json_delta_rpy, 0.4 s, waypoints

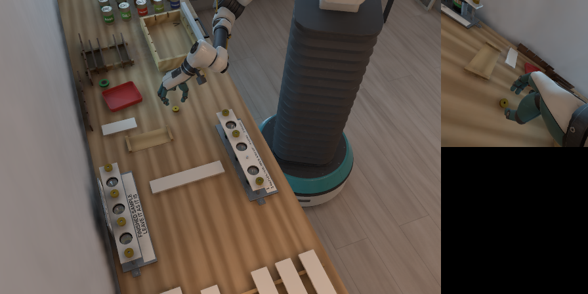R 381 -555 58, 2 -4 -100, 33 -94 4, 43, tips 16 18 124, 24 76 125, 7 75 125, -10 40 66, -21 39 60. Base. Camera 1378 -221 1158, -59 -10 -80, -16 99 0

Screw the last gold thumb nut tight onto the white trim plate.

{"arm": {"position": {"x": 0.4, "y": 1.0, "z": -11.3}, "grip": 0.38, "thumb": {"thumb_x": -1.0, "thumb_y": 5.0, "thumb_z": 0.0}, "index": {"index_x": 0.0, "index_y": -5.0, "index_z": 0.0}, "middle": {"middle_x": 0.0, "middle_y": -5.0, "middle_z": 0.0}, "ring": {"ring_x": 0.0, "ring_y": -0.1, "ring_z": -0.1}, "little": {"little_x": 0.0, "little_y": 0.0, "little_z": -0.1}}}
